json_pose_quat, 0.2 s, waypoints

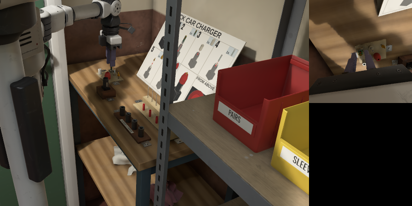R 882 204 898, -2 0 -100, -54 -84 1, 24. Base. Camera -182 -533 1447, 78 39 -49, 47 -88 5
{"arm": {"position": [0.882, 0.204, 0.898], "rotation": [0.002, 0.960, -0.279, -0.009], "gripper": 0.024}, "base": [0.000, 0.000, 0.000]}

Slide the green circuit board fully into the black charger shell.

{"arm": {"gripper": 0.008}}
